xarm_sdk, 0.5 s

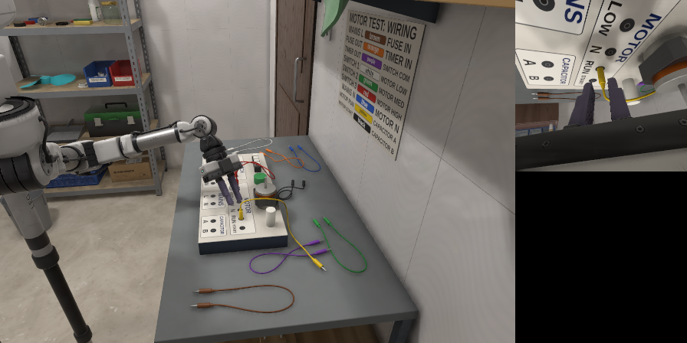R 642 206 97, 32 -52 -79, 85 52 1, 20. Base. Camera 622 -579 636, 10 86 -50, 99 -12 -1
arm.set_servo_cartesian([642.4, 206.4, 97.2, 179.5, 37.8, 121.0])
arm.set_gripper_position(151)
base.move(0.0, 0.0, 0.0)

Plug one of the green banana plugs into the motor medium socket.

arm.set_servo_cartesian([645.5, 237.2, 168.1, 172.0, 29.0, 114.7])
arm.set_gripper_position(306)
